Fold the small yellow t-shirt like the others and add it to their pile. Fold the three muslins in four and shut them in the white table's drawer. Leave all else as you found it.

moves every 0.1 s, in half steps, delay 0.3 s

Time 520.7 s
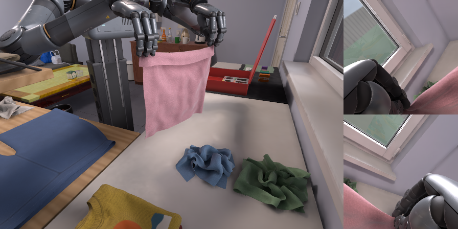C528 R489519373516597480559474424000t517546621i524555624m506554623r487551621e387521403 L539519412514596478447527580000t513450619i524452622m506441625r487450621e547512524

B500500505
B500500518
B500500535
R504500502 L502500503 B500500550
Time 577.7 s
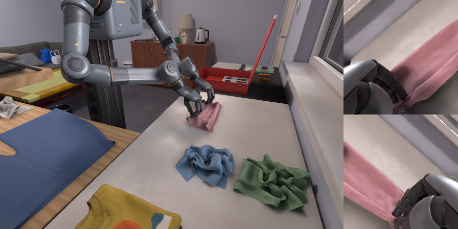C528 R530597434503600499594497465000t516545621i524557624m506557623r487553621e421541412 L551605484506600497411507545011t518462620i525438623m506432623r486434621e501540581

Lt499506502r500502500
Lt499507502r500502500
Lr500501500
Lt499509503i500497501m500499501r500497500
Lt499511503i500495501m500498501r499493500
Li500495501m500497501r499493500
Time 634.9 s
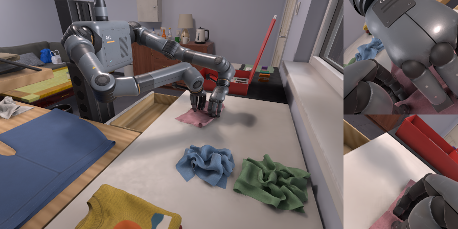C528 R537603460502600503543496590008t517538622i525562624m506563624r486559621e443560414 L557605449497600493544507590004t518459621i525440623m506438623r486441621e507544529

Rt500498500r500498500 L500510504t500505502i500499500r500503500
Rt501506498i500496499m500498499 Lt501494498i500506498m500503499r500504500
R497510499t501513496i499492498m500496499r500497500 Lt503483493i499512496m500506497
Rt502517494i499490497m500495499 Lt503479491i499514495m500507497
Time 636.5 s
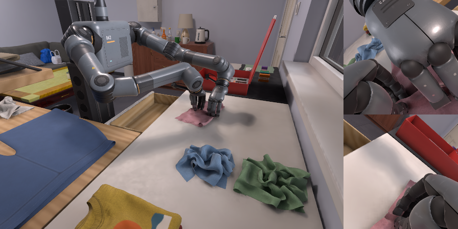C528 R536603460502600503544496590000t516545620i525559624m506560624r487555621e442560414 L557605450497600493543508590000t517456620i525441624m506442623r487445621e508546533

Rm500489495
Ri498480492
hold
Rr500499500
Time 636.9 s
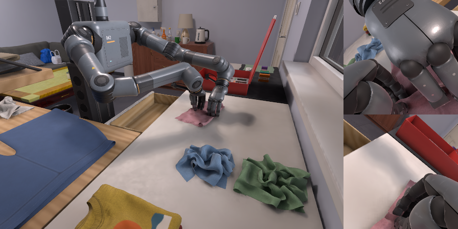C528 R536603460502600503544496590000t516546620i525559624m506560624r487555621e442560414 L557605450497600493543508590000t517456620i525441624m506442623r487446621e508546533

R498510501 L500508500
R496502500 L501500502
R494492501 L498488504503500498500
R494482501498498501500m500488495 L496478505503498498500m500508497
R492474502498498501500 L495474503t504475486
R492472502i498480491 L496472505502498499500
R496474500t506526486 L495472503i498519492m500508497
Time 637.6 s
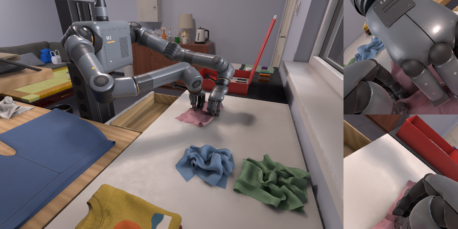C528 R536602460501600503543497590000t515546620i525559624m506560625r487555621e442560413 L556603450498600494543506590000t517455620i525441624m506443623r487446621e509548536

R496476500498498501500 L497474502503500501500
R494476501r500499499 L495476503503500501500i498520492r500501500
R494476501 L495474503t505474486
R494476501499500503500 L496474505502498499500
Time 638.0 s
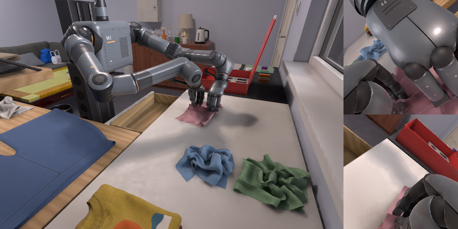C528 R534597461501600502543498590000t515546620i525559624m506560625r487555621e442558412 L555597451498600496542505591000t517455620i525441624m506444623r487446621e511547539

R496484500t506526485r500499500 L497482502m500508496r500501500
Lt505473485i498521491
Lm500509496
hold
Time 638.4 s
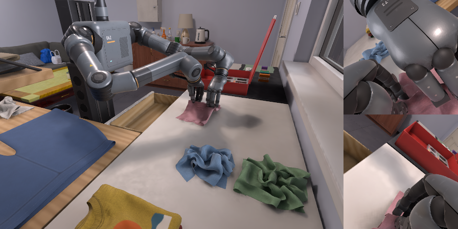C528 R533591461500600501542499591000t515546620i525559624m506561625r487555621e442556411 L554592452499600497541503591000t517455621i525441624m506444624r487446621e512547542

hold
Lr500501500
L500498500
R495488503 L498488504502500499500
R491474508500498500500 L492474507
R489466509 L489466509
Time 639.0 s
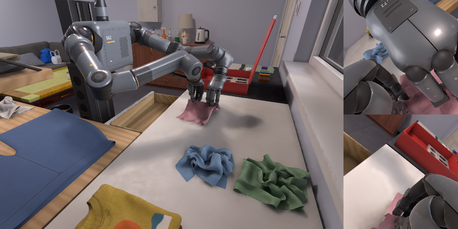C528 R533591461500600501542499591000t515546620i525559624m506561625r487554621e442556411 L554592452499600497541503591000t517455621i525442624m506444624r487448621e512547542

R488464512 L489466509502500499500
R490466511499498498500 L491466508
R489468509 L488466507
R488466507 L488466507
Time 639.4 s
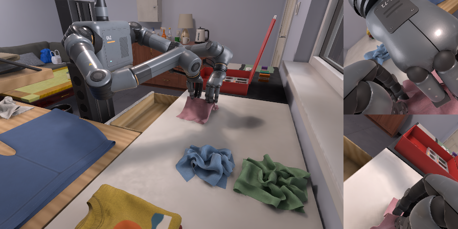C528 R531586462500600501541499591000t515546620i525559624m506561625r487554621e442554409 L553586453499600498541502591000t517455621i525442624m506444624r487448621e513547545

R489466509 L489466509502498499500e509486518
R489466509 L489466509e508486514
R487466510498498501500 L489466509
R486474515 L485474514
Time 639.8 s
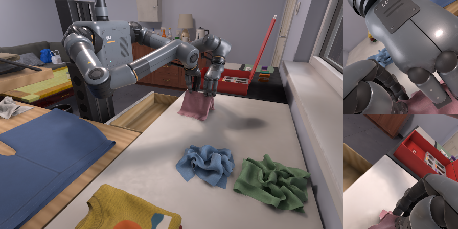C528 R529578464501600501541499591000t515546620i525559624m506561625r487554621e442552408 L550579455500600499541501591000t517455621i525442624m506444624r487448621e514545549

R483482522500500500500 L485482521
R480486526 L483486526503500501500
R480486526 L482486527
R480486526 L480486526500500500500
